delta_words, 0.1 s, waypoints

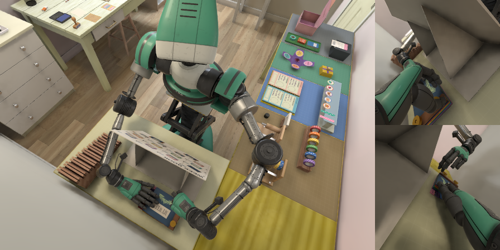R -163 965 163, 35 92 -15, 81 -38 -44, 30, tips 55 104 75, 27 143 97, 4 153 102, -17 145 97, -40 123 85. L 23 884 114, -6 99 10, 70 12 -70, 31, tips 15 -24 124, 24 -70 125, 6 -70 125, -10 -40 66, -21 -39 60. Base. Camera 1739, 5 87 49, 100 -5 0

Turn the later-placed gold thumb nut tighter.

R left 1 down 18 away 4 tipaway 3 ccw 1 tipleft 4 close 14t500500500i499499501m500478519r504491510l500500500 L left 4 down 3 near 14 tipaway 0 close 1t500500500i500500500m500500500r500500499l500500500 B500500500
